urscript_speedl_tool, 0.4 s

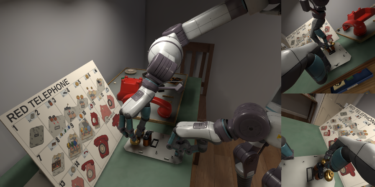R -17 452 585, -3 100 -3, -84 -4 -55, 6, tips 19 41 153, 33 67 155, 8 67 154. L 133 479 519, -25 96 10, 91 27 -31, 0, tips 30 -54 100, 26 -62 154, 8 -54 93. Base. Camera 503, 0 44 90, 100 -1 0

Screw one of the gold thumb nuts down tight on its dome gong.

speedl(in_tool([0.000, 0.001, -0.001, -0.01, -0.10, 1.80]), a=5) # right
rq_move(255) # right
set_thumb([0.000, -0.004, 0.001]) # right
set_index([0.001, 0.002, 0.000]) # right
set_middle([0.000, 0.000, 0.000]) # right
speedl(in_tool([0.000, 0.000, 0.000, 0.00, 0.00, 0.00]), a=5) # left
rq_move(255) # left
set_thumb([0.000, 0.000, 0.000]) # left
set_index([0.000, -0.003, 0.001]) # left
set_middle([0.000, 0.000, 0.000]) # left
set_base([0.000, 0.000, 0.000])
